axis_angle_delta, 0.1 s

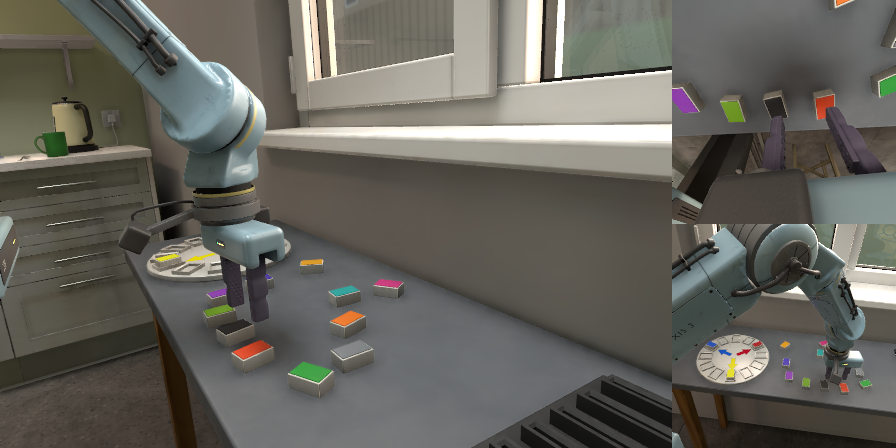R 434 -453 55, 0 1 -100, 15 -99 -1, 42. Camera 299 -921 245, 48 85 -24, 86 -51 -7

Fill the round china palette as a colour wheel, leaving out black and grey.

position: -0.8 -2.9 -0.9; rotation: -0.19 -0.20 0.96 1.8
